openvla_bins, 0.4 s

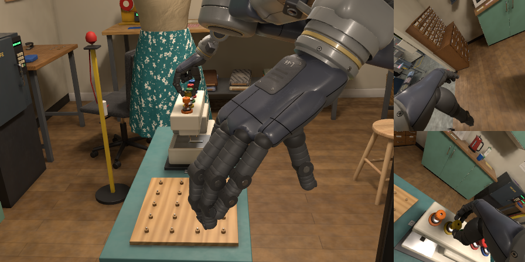R -31 -136 1368, 4 92 39, -100 0 9, 21, tips 15 28 124, 24 64 125, 6 65 125, -10 41 56, -22 42 51. L 60 60 392, 4 92 39, 95 -16 27, 96, tips 15 12 123, 21 -106 124, 4 -106 125, -13 -107 122, -28 -104 102. Base. Camera 661, -4 -92 -39

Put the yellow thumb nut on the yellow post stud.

127 128 128 128 128 128 70 128 127 128 128 131 128 128 129 128 128 128 130 128 126 132 128 128 128 128 128 128 255 128 128 128 128 128 128 128 128 128 128 128 128 128 128 128 128 128 128
